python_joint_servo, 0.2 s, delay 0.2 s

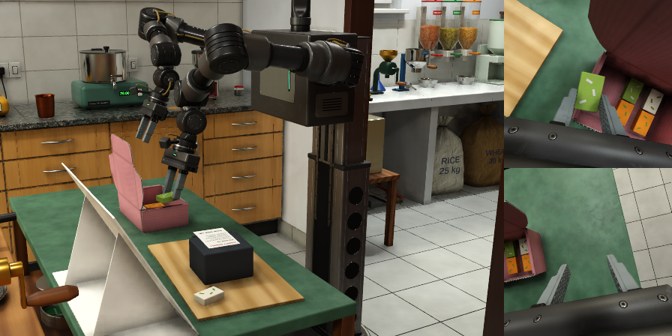R joints 111 39 -120 132 -67 -24 0, 491 -263 186, 42 0 -91, 0 -100 0, 60. L joints 102 7 -125 106 -62 -17 21, 538 115 102, 35 9 -93, 24 -97 -1, 35. Torso joints 761. Base. Camera 1121 1677 618, -46 -85 -26, -88 47 0
right.servo_j([1.934, 0.677, -2.093, 2.310, -1.167, -0.416, -0.008])
right.gripper.move(0.060)
left.servo_j([1.779, 0.116, -2.187, 1.849, -1.083, -0.295, 0.367])
left.gripper.move(0.035)
torso.move(0.761)
base.move(0.000, 0.000, 0.000)

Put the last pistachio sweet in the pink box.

right.servo_j([1.934, 0.675, -2.093, 2.311, -1.167, -0.415, -0.006])
left.servo_j([1.756, 0.070, -2.171, 1.785, -1.004, -0.301, 0.118])
left.gripper.move(0.030)
base.move(0.000, 0.000, -0.001)
